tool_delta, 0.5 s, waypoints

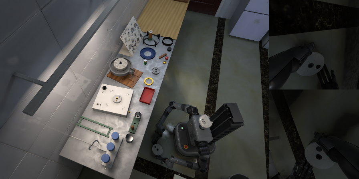R 285 2144 495, -3 12 -99, -40 91 12, 28, tips 58 103 74, 33 143 96, 6 152 102, -22 147 94. L 302 2138 409, -30 12 95, 28 -94 21, 28, tips 58 -103 74, 33 -143 96, 6 -153 102, -22 -145 96. Base. Camera 2293, 0 85 53, 100 0 0

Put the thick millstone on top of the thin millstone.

R532417525514508509488t500500500i500500500m500476518r504469524 L530575513484502499485t501500500i500500500m500533524r503530523 B500500500
